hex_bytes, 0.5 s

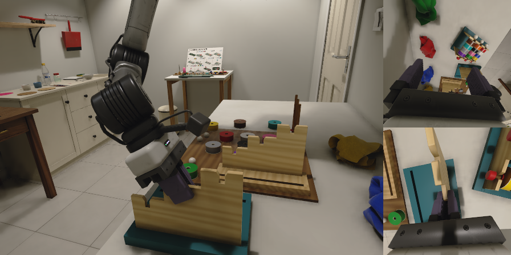R -28 238 334, 48 87 -13, -27 0 -96, 8. L 138 -46 4, 0 100 0, -95 0 32, 94. Base. Camera 356, -2 35 94, 100 6 0

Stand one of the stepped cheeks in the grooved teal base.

79180B897800800800FFF800800800800800800000800800800
